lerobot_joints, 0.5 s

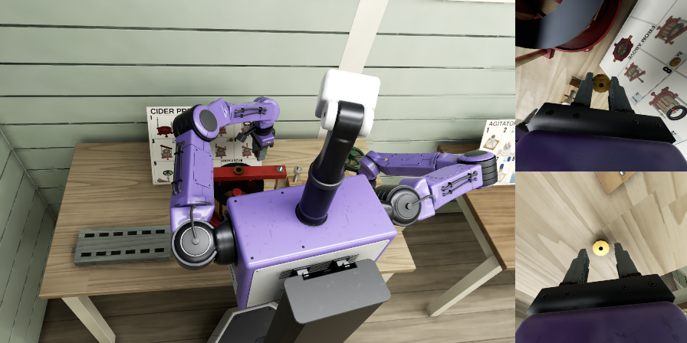R joints 128 82 12 116 58 60 -36, 349 -405 39, 0 0 -100, 83 -56 0, 48. L joints 109 -6 50 69 -33 -73 0, 524 -54 182, 0 0 -100, 98 19 0, 30. Torso joints 801. Base. Camera -317 287 1198, 58 -24 -78, -27 -96 9
{"right_j1.pos": 127.5, "right_j2.pos": 82.3, "right_j3.pos": 12.0, "right_j4.pos": 116.0, "right_j5.pos": 58.0, "right_j6.pos": 60.4, "right_j7.pos": -36.3, "right_grip.pos": 51, "left_j1.pos": 109.4, "left_j2.pos": -6.1, "left_j3.pos": 50.1, "left_j4.pos": 69.2, "left_j5.pos": -32.5, "left_j6.pos": -72.6, "left_j7.pos": -0.4, "left_grip.pos": 32, "t1.pos": 801.0, "forward.pos": 0.0, "left.pos": 0.0, "turn_left.pos": 0.0}

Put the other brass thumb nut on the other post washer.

{"right_j1.pos": 117.2, "right_j2.pos": 75.6, "right_j3.pos": 16.4, "right_j4.pos": 112.8, "right_j5.pos": 61.5, "right_j6.pos": 51.7, "right_j7.pos": -30.5, "right_grip.pos": 51, "left_j1.pos": 109.5, "left_j2.pos": -6.1, "left_j3.pos": 50.1, "left_j4.pos": 69.4, "left_j5.pos": -32.5, "left_j6.pos": -72.6, "left_j7.pos": -0.4, "left_grip.pos": 22, "t1.pos": 801.0, "forward.pos": 0.0, "left.pos": 0.0, "turn_left.pos": 0.0}
